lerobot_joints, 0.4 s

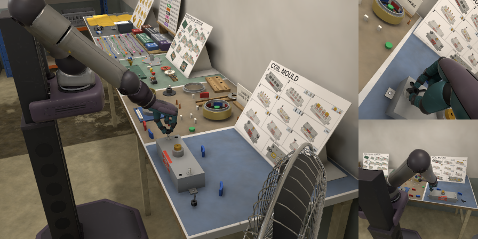R joints 111 49 58 126 -25 7 -46, 336 -265 92, 5 -1 -100, 100 0 5, 3, tips 16 34 124, 17 60 126, 6 45 63, -10 43 56, -22 42 51. Torso joints 695. Base. Camera 46 -1335 706, 26 85 -46, 95 -32 -4
{"j1.pos": 110.7, "j2.pos": 48.7, "j3.pos": 58.2, "j4.pos": 126.3, "j5.pos": -25.0, "j6.pos": 6.5, "j7.pos": -46.1, "grip.pos": 4, "thumb_x.pos": 16.0, "thumb_y.pos": 33.8, "thumb_z.pos": 124.0, "index_x.pos": 16.5, "index_y.pos": 59.8, "index_z.pos": 125.6, "middle_x.pos": 6.4, "middle_y.pos": 44.8, "middle_z.pos": 63.1, "ring_x.pos": -10.3, "ring_y.pos": 42.6, "ring_z.pos": 55.6, "little_x.pos": -22.0, "little_y.pos": 42.1, "little_z.pos": 50.7, "t1.pos": 694.8, "forward.pos": 0.0, "left.pos": 0.0, "turn_left.pos": 0.0}

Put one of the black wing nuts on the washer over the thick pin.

{"j1.pos": 109.7, "j2.pos": 49.9, "j3.pos": 56.5, "j4.pos": 126.3, "j5.pos": -25.7, "j6.pos": 4.8, "j7.pos": -46.7, "grip.pos": 0, "thumb_x.pos": 18.1, "thumb_y.pos": 50.7, "thumb_z.pos": 118.1, "index_x.pos": 18.8, "index_y.pos": 42.8, "index_z.pos": 119.4, "middle_x.pos": 6.4, "middle_y.pos": 44.8, "middle_z.pos": 63.0, "ring_x.pos": -10.4, "ring_y.pos": 42.8, "ring_z.pos": 55.3, "little_x.pos": -21.6, "little_y.pos": 42.1, "little_z.pos": 50.7, "t1.pos": 694.8, "forward.pos": 0.0, "left.pos": 0.0, "turn_left.pos": 0.0}
